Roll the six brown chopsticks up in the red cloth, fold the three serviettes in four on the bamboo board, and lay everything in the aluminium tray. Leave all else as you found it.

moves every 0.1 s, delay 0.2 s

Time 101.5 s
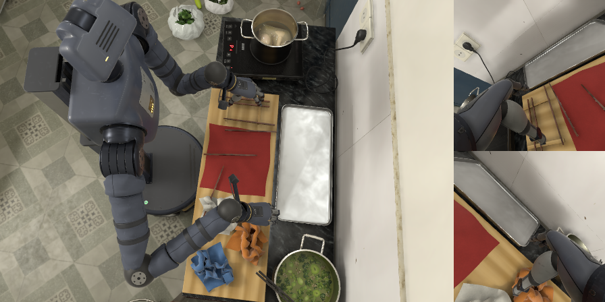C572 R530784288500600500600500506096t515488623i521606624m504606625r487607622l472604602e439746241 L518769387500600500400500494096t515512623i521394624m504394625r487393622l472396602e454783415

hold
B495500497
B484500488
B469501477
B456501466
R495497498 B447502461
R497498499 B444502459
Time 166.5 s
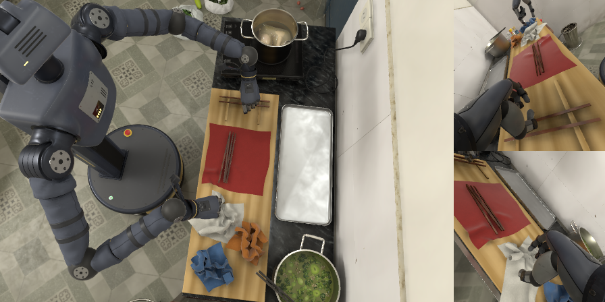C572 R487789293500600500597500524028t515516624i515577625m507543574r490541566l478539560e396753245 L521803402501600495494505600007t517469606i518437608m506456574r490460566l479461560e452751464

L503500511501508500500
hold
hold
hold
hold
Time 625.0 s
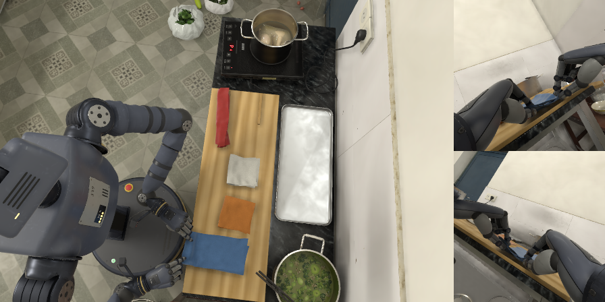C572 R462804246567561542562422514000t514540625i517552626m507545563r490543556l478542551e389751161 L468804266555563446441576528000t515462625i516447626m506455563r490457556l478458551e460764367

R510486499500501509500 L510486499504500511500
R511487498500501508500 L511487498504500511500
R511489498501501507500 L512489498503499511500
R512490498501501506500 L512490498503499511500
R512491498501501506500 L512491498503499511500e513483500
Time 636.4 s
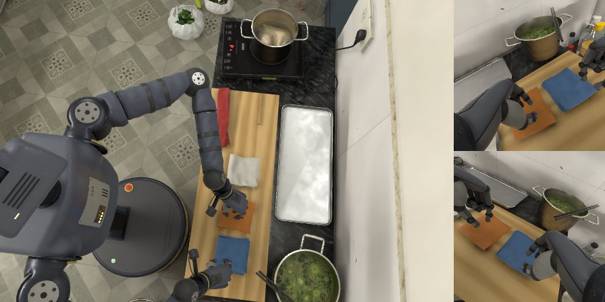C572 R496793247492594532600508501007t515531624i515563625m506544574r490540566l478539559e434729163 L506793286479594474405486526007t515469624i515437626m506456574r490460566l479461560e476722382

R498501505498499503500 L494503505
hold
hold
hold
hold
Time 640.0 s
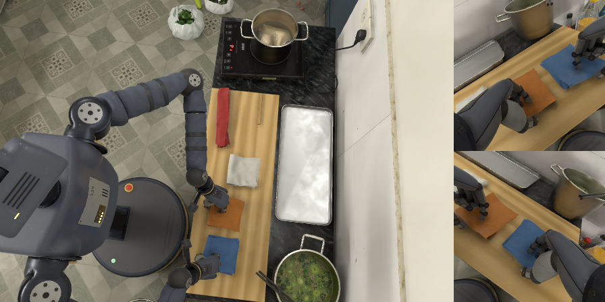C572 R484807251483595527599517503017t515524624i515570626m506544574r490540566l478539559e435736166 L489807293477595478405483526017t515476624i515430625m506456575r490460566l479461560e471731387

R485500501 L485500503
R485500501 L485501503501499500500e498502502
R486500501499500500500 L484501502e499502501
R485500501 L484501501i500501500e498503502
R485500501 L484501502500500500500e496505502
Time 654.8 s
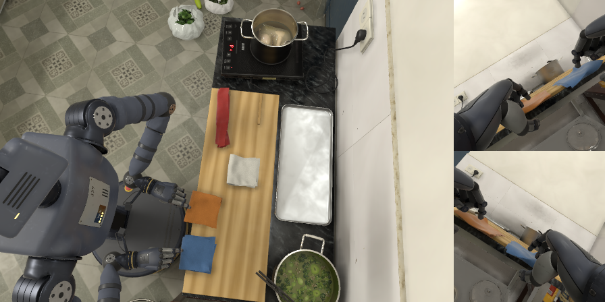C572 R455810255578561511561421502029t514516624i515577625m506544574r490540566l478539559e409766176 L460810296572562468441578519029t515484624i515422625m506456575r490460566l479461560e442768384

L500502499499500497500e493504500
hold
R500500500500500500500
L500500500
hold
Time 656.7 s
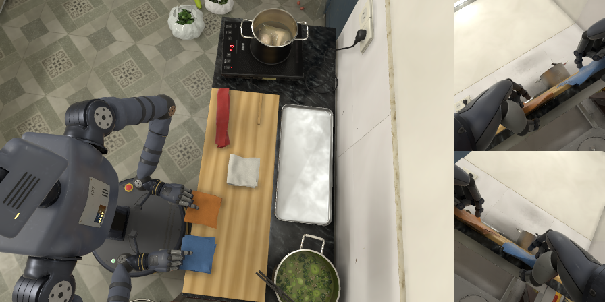C572 R464812252584553510553415502029t514516624i515577625m506544574r490540566l478539559e412767178 L469812296578553467449585516029t515484624i515422625m506456575r490460566l479461560e442769382

R500500500
hold
Rt501505500i500496500 Lt500495500i500504500
R499499500t501506500i500495500 Lt500494500
Ri500495500 L499499501i500504500
R498499501t500504500i500495500 L498498501t500496500i500504500
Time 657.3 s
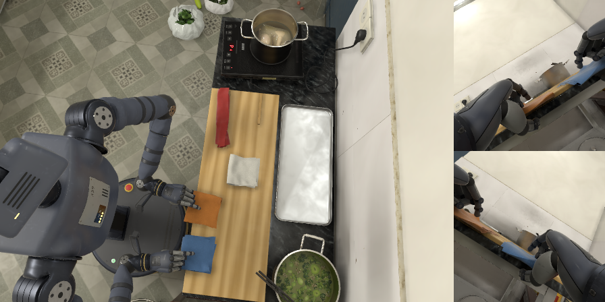C572 R466812252584553510553415502026t515519624i515575625m506544574r490540566l478539559e412767177 L470812295578553467449585516026t515482624i515424625m506456575r490460566l479461560e442769383

R498498501t500503500i500495500 Lt500497500i500504500
R498498500t500503500i500495500 L498499500t500497500i500504500
R498499500t500504500i500495500 L498499500t500497500i500504500
R498499500i500495500 L498499500t500497500i500504500
R498498500t500504500i500495500 L499499501t500497500i500504500
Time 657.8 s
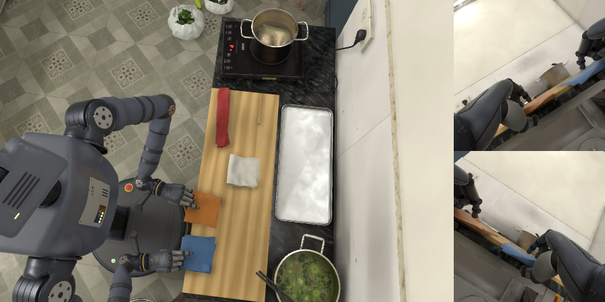C572 R465811252584553510553415502016t515525624i516568626m506544574r490540566l478539559e412767177 L470811296578553467449585516017t515476624i515430625m506456574r490460566l479461560e442769383

Rt500504500i500494500 L499499501t500497500i500504500
R499499500t500504500i500494500 L498498500t500497500i500504500
R498499500t499504500i500494500 L498498500t500497500i500504500
R498498500t499504500i500494500e503499500 Lt499497500i500504500
R498498500t500504500i501494500 L499499500t499497500i500504500
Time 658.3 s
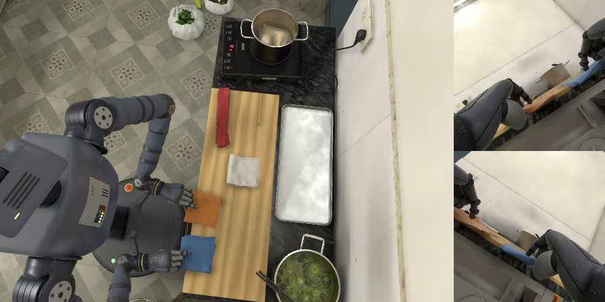C572 R464811252584553510553415502007t516530624i516560626m506544574r490540566l478539559e412767177 L469810296578553467449585516010t515471624i515435625m506456574r490460566l479461560e442769383

Rt500504500i501494500 L498499500t500497500i501504500e503499499
R499499500t500504500i501493499 L498499501t500496500i500504500
R498498500t500505500i501494498 L499498500t500496500i500504500
Rt500505500i501494498 Lt500496500i500504500
Rt500506500i500498500 Lt500496500i501505500
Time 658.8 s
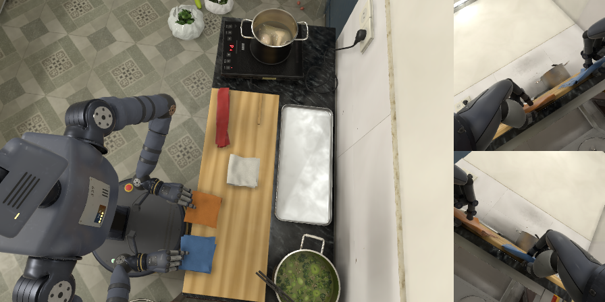C572 R463810252584553510553415502000t515535625i516553626m506544574r490540566l478539559e412766177 L468810296578553467449585516003t515467624i516441625m506456574r490460566l479461560e442768383

Rt501509498i501494498r500500499 Lt500496500i501505500
Rt501514496i502489496m501500497r500500497l501500498 Lt500496500i501505500
Rt501512496i502486495 Lt500496500i501505499
Rm500500497r500500497l501500497 Lt500495500i501507498
Ri502487495m500500497r500500497 Lt500493500
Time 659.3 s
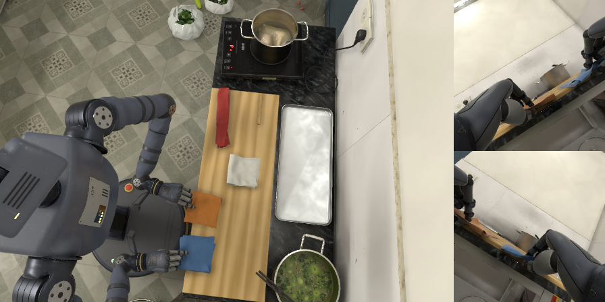C572 R463809252584553510553415502000t515537625i517552626m506544573r490540564l479539558e412766177 L468810296578553467449585516000t515463625i517446626m506456574r490460566l479461560e442768383

Rm500500497l501500497 Li500502499
Rm500500497r500500497 Lt501492497i501508498m500500499r500500499l500500499
R500501500m500500497l500500498 Lt501487495i502513496m500500497r500500497l500500497
Rm500500497r500501497l500500498 Ll501500497
Rm500500497l500501498 Lt501488496m500500497r500500497
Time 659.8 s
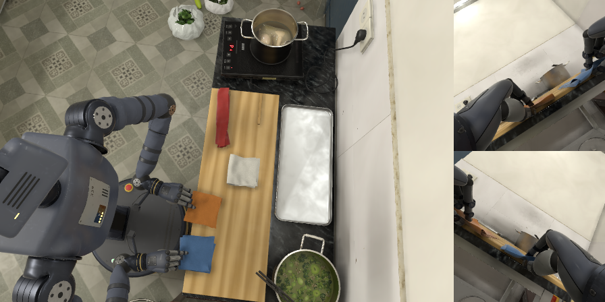C572 R463809252584553510553415502000t515537625i517552626m506544568r490540560l479539555e412766177 L468810296578553467449585516000t515461626i516445626m506456574r490460566l479461559e442768383

Rm500500497r500501498l500501498 Lm500500497r500500497l501499498
Rr500501498 Lm500500497l500500498
Rm500501498l500501499 Lm500500497r500500497l500500498
Rr500501499 Lm500500497r500500497l500500498
Rr500501499l500501499 Lm500500497l500499498
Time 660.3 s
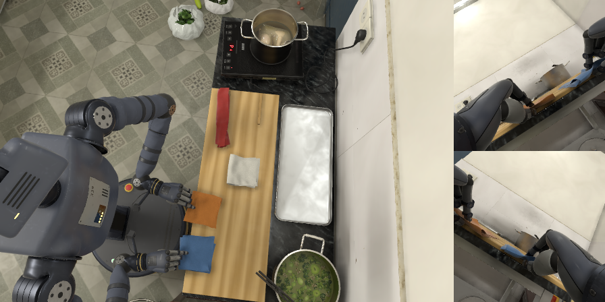C572 R463809252584553510553415502000t515537625i517552626m506544564r490541557l478540552e412766177 L468810296578553467449585516000t515462626i517447626m506456569r490460561l479460555e442768383

Lm500500497r500499497l500499498
Rr500501499 Lm500500497l500499498
hold
Lm500499498r499499499l500499499
hold
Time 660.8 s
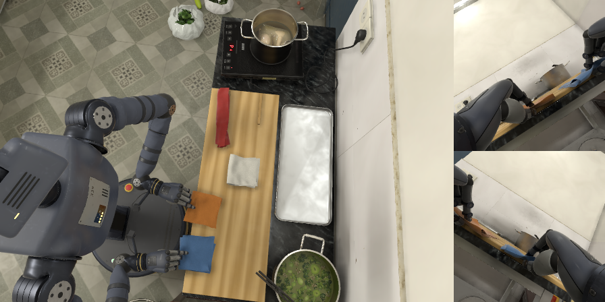C572 R463809252584553510553415502000t515537625i517552626m506545563r490542556l478541551e412766177 L468810296578553467449585516000t515462626i517447626m506456564r490459557l478459552e442768383

Rr499501500 Lr500498499
hold
hold
hold
Lr499499500
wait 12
R502498500500500502500 L501498500501500502500
R503495500500500505500 L503494500502500504500
R505490499500501508500 L505490500503499507500
R507487499500501510500 L507487500503499509500
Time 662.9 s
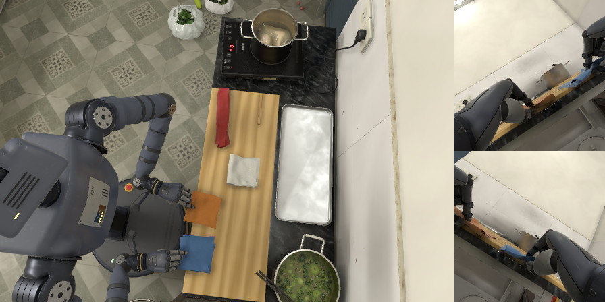C572 R463809252584554510554416502000t515537625i517552626m506545563r489543556l478542551e412766176 L468809296578554467448584517000t515462626i517447626m506455563r490457556l478458551e443768384

R507485499499500511500 L507485500503500510500
R507485499499500511500 L507485500503500511500
R507485499500501511500 L508485500503499511500
R508486499500501511500 L508486500503499510500e510488505
R509485499500500510500 L508485501503500510500
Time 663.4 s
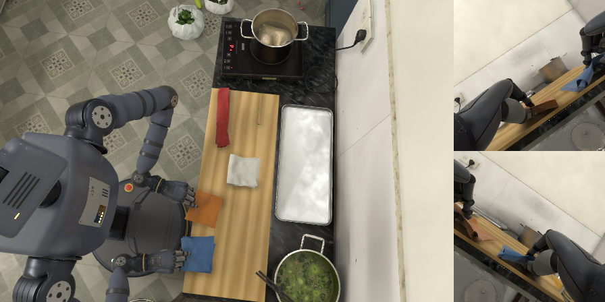C572 R466802252571570508570428502000t515537625i517552626m506545563r489543556l478542551e413760171 L471802296566570472433571521000t515462626i517447626m506455563r490457556l478458551e445763388

R510485498500500510500 L509485502503500510500
R510485498500501511500e512488495 L511485502503499510500
R511484498500501511500 L512484502503499510500
R512484499500501511500 L513484503503499510500
R513484498500501511500 L513484504503499510500
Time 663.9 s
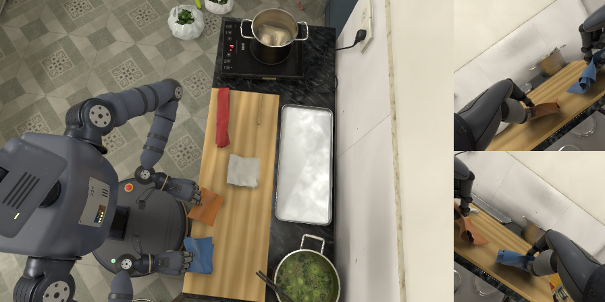C572 R471795251556582508583444501000t515537625i517552626m506545563r489543556l478542551e417754167 L476795297552582477421556524000t515462626i517447626m506455563r490457556l478458551e450756392

R512484498500501510500 L513484503503499510500
R512484498500501510500 L513484503503499510500
R513484498500502511500 L513484504503499510500e514479502
R513484499500501511500 L513484503503500510500
R512484499500501511500 L513484503503500510500
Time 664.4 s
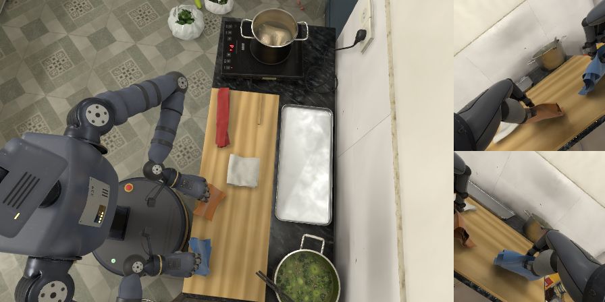C572 R477787250539592507592461499000t515537625i517552626m506545563r489543556l478542551e424748166 L482787299535592483411539525000t515462626i517447626m506455563r490457556l478458551e456747394

R512484498500501511500 L512484503503499510500
R512483498500501510500e517482501 L512483504503499509500
R512481498500501509500 L513481504503499508500
R512479498500501508500 L513478504502499507500
R512477499500501507500 L513477504502499506500
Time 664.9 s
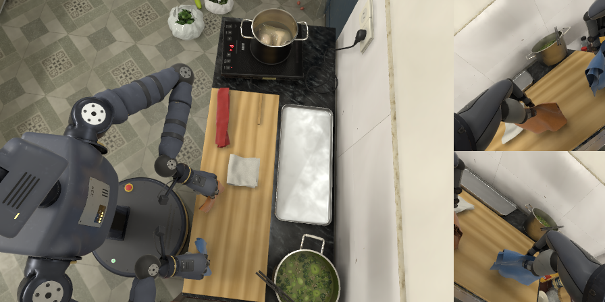C572 R483778249520598506598480497000t515537625i517552626m506545563r489543556l478542551e433740166 L489778301519598488406521526000t515462626i517447626m506455563r490457556l478458551e462736395

R512475499500501506500 L512475505502500506500
R511474498500501505500 L512474505502500505500e506479502
R511474498500501505500 L512474504502499505500e507479502
R512475498499501506500 L513475504502499505500e506481501
R512475499499501506500 L513474504502500505500e505482499
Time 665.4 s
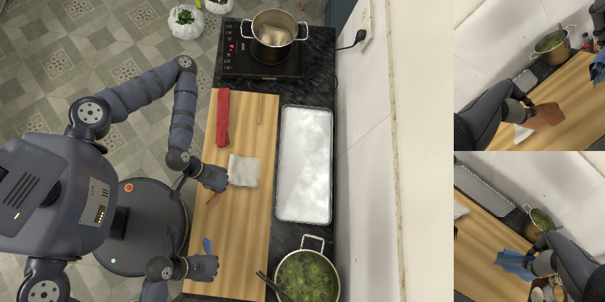C572 R489765248509599506600492495000t515537625i517552626m506545563r489543556l478542551e440732168 L495765304508599492404510525000t515462626i517447626m506455563r490457556l478458551e466726395

R511475499500501505500 L512475505502500505500e504483500
R509479499500501504500 L509480504501499504500
R506486499500501503500 L506486502501499503500
R504493499 L504492500
L502497500
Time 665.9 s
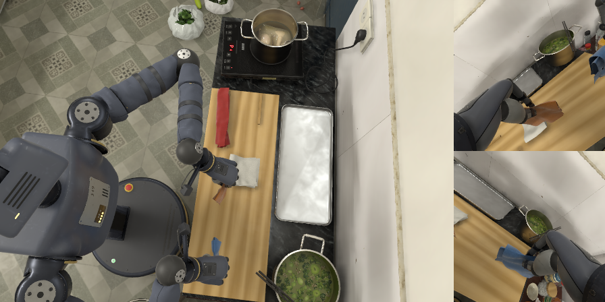C572 R494753247500600505600501493000t515537625i517552626m506545563r489543556l478542551e447724170 L501753306499600495403501524000t515462626i517447626m506455563r490457556l478458551e468717395

R500499500
hold
hold
hold
hold
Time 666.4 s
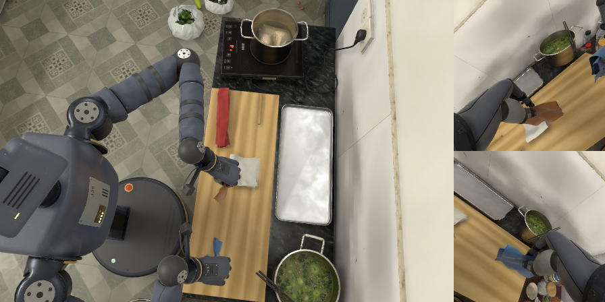C572 R495752247499600505600502493000t515537625i517552626m506545563r489543556l478542551e447723171 L501752306499600495403500524000t515462626i517447626m506455563r490457556l478458551e469716395

hold
hold
hold
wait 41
B500500503
B500500507
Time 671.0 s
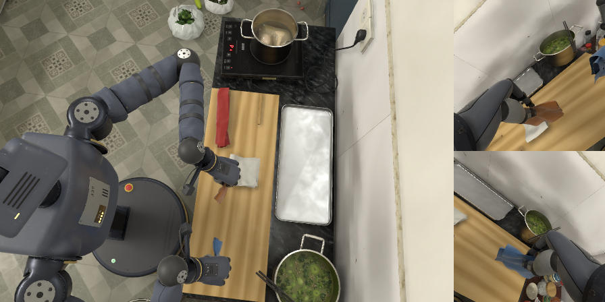C572 R495752247499600505600501493000t515537625i517552626m506545563r489543556l478542551e447723171 L501752306499600495403500524000t515462626i517447626m506455563r490457556l478458551e469716395

B500500514
B500500521
B500500528
B500500535
B500500541
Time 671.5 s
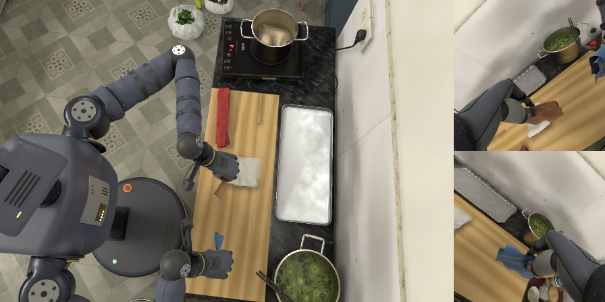C572 R497752252499600505600501498000t515537625i517552626m506545563r489543556l478542551e452723173 L500752312499600495402500519000t515462626i517447626m506455563r490457556l478458551e465716398

R500500501 L499500501 B500500547
B500500552
B500500557
B500500562
B500500567
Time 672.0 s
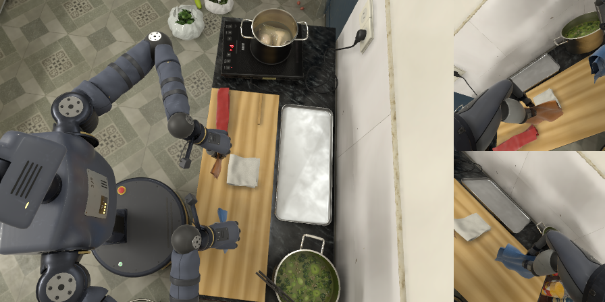C572 R501752273498600505599501515000t515537625i517552626m506545563r489543556l478542551e470723186 L494752332500600495400500502000t515462626i517447626m506455563r490457556l478458551e446716410

B500500571
B500500575
R499500501 L499500501 B500500578
B500500580
B500500582
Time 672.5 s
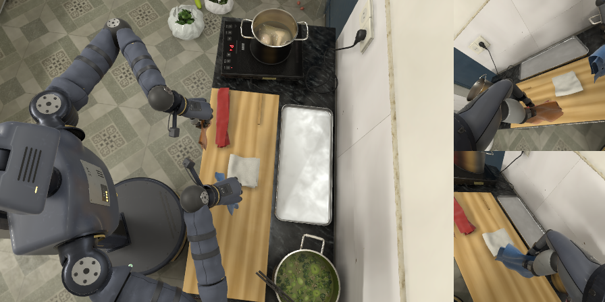C572 R502752301497600504593502538000t515537625i517552626m506545563r489543556l478542551e493723212 L481752357501600495402500479000t515462626i517447626m506455563r490457556l478458551e413716422

B500500584
B500500585
B500500585
R500499500 B500500585
B500500584
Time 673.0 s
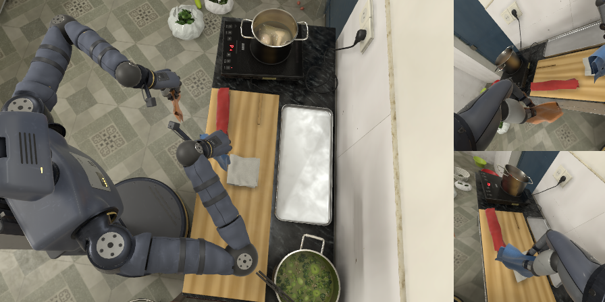C572 R490752341495600503575502567000t515537625i517552626m506545563r489543556l478542551e511723250 L452752387502600496415500447000t514462626i517447626m506455563r490457556l478458551e370716425

B500500583
B500500581
B500500578
B500500575
B500500571
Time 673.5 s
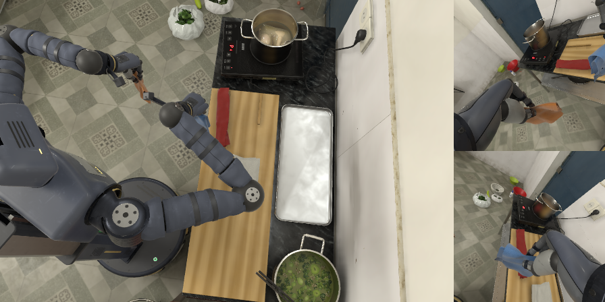C572 R469752372495600501550502586000t514537625i517552626m506545563r489543556l478542551e516723292 L418752404504600497435500424000t514462626i517447626m506455563r490457556l478458551e328716415

R500500499 B500500567
B500500562
L501499500 B500500558
B500500552
B500500546
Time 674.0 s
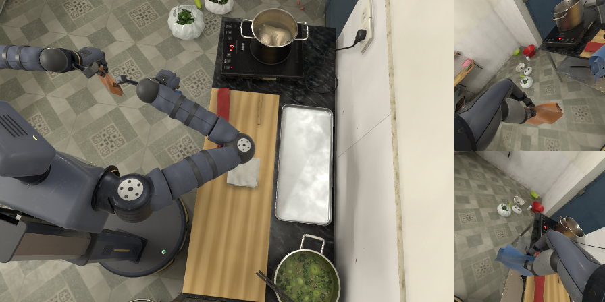C572 R445752391495600500527501596000t514537625i517552626m506545563r489543556l478542551e511723327 L388752409504600498457500410000t514462625i517447626m506455563r490457556l478458551e297716397

B500500540
R501500499 L501500499 B500500534
B500500528
B500500521
R501499500 L501500500 B500500514
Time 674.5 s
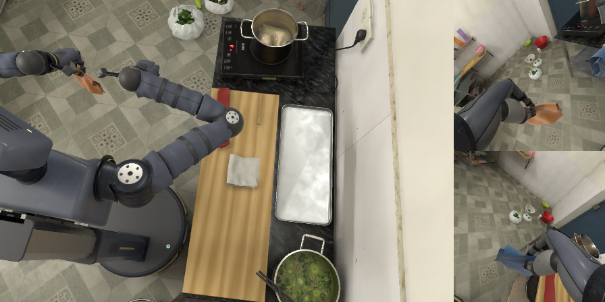C572 R429752399495600499513502599000t514537625i517552626m506545563r489543556l478542551e503723348 L370752409505600498471500404000t514462625i517447626m506455563r490457556l478458551e280716381

B500500507
B503500502
R501500500 B512500500
B524500499
B535500499
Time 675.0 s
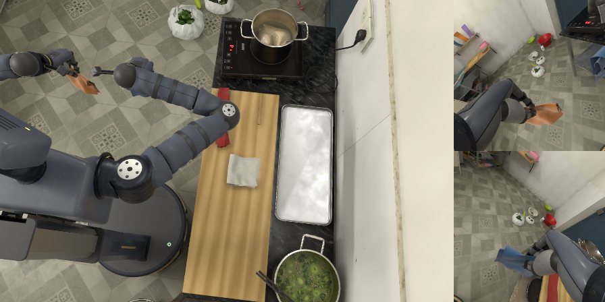C572 R424751402495600499508501600000t514537625i517552626m506545563r489543556l478542551e500723354 L365752409505600499475500403000t514462625i517447626m506455563r490457556l478458551e276716377

B544500499
B553500500
B559500500
B564500500
B566500500
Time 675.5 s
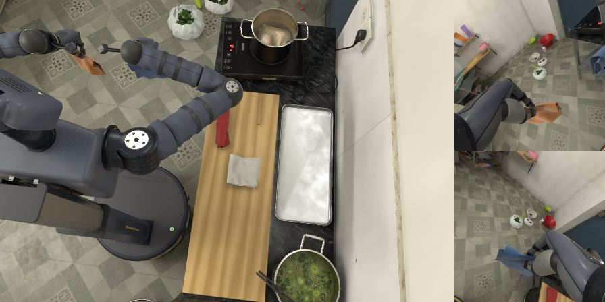C572 R427751421495600499508501600000t514537625i517552626m506545563r489543556l478542551e503723373 L368752428505600499475500403000t514462625i517447626m506455563r490457556l478458551e279716397

B565500500
B562500500
R500499498 B558500500
B551500500
B542500500
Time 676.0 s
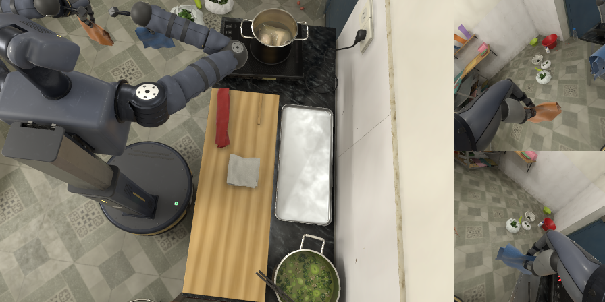C572 R431752459495600499508502600000t514537625i517552626m506545563r489543556l478542551e507723408 L372752466505600498475500403000t514462625i517447626m506455563r490457556l478458551e283716431

B532500500
B521500500
hold
B501500497
B499500491
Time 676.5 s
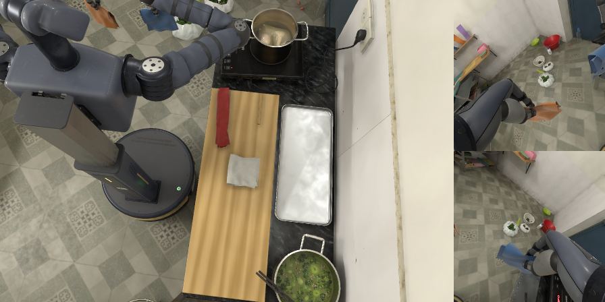C572 R434752477495600499508502600000t514537625i517552626m506545563r489543556l478542551e509723428 L374752484505600498475499403000t514462625i517447626m506455563r490457556l478458551e286716452

B500500483
B500500476
L502501502 B500500470
R501500499 B500500464
B500500457
